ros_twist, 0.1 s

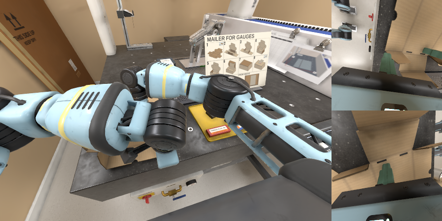R 528 -25 3, -34 -13 -93, -94 3 34, 0. L 364 -48 40, 21 1 -98, 98 -1 21, 0. Base. Head -14 46. Camera 206 -20 400, 68 -17 -72, -25 -97 0

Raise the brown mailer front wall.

right_twist: {linear: {x: 0.000, y: 0.000, z: 0.000}, angular: {x: 0.00, y: 0.00, z: 0.00}}
right_gripper: {position: 0.000}
left_twist: {linear: {x: 0.090, y: -0.006, z: 0.070}, angular: {x: 0.00, y: 0.00, z: 0.00}}
left_gripper: {position: 0.000}
cmd_vel: {linear: {x: 0.000, y: 0.000}, angular: {z: 0.00}}
head: {pan: 0.00, tilt: 0.00}
